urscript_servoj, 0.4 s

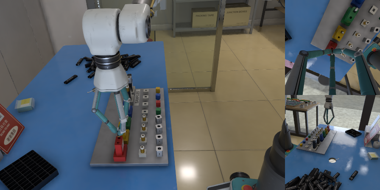R joints 100 12 -98 104 90 -82 -96, 530 109 105, 0 0 -100, -99 -14 0, 5, tips 0 -9 199, 7 4 199, -8 4 199. Torso joints 247. Base. Camera 338 584 538, 20 -82 -54, -98 -20 -6
servoj([1.7416, 0.2008, -1.7038, 1.8201, 1.5705, -1.4391, -1.6673])
rq_move(248)
set_thumb([0.000, -0.009, 0.199])
set_index([0.007, 0.004, 0.199])
set_middle([-0.008, 0.004, 0.199])
set_torso([0.247])
set_base([0.000, 0.000, 0.0000])

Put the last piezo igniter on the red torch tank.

servoj([1.7347, 0.2037, -1.7057, 1.8188, 1.5636, -1.4340, -1.7972])
rq_move(255)
set_thumb([0.000, -0.006, 0.198])
set_index([0.002, 0.001, 0.197])
set_middle([-0.003, 0.002, 0.197])
set_base([0.000, 0.000, 0.0001])
